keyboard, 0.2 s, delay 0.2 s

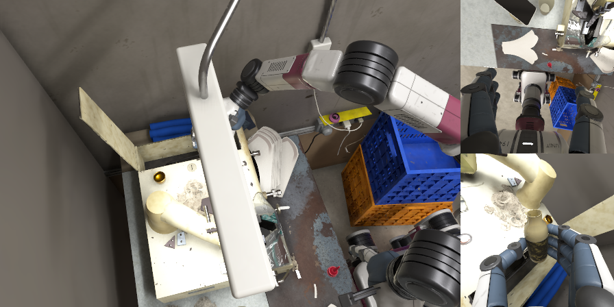R -73 896 485, -62 56 -55, -77 -55 31, 30, tips 0 -25 145, 23 23 146, 0 23 147, -23 23 146. L 252 707 85, 0 100 0, -24 0 97, 126, tips 0 76 145, 23 -74 147, 0 -74 147, -23 -74 147. Camera 1106, 0 89 45, 100 0 0

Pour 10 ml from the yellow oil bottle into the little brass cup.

R> d44 r2 s15 k5 q2 l3 x14
